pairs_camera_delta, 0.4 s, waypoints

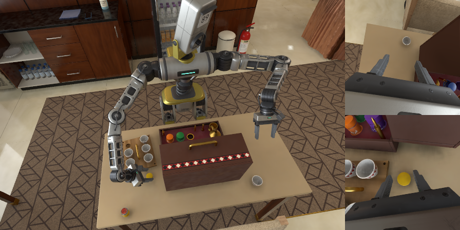R -136 337 1124, 62 20 76, 49 66 -57, 56. L 459 103 987, 8 93 36, -100 8 -1, 70. Base. Camera 1105, -5 -64 -77

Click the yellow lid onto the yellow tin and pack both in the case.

R: position x=+1 y=+9 z=+12 rotation rx=-0.1 ry=-0.1 rz=+0.1 | L: position x=+0 y=+0 z=+0 | base forward=+0 left=+0 turn_left=+0.0
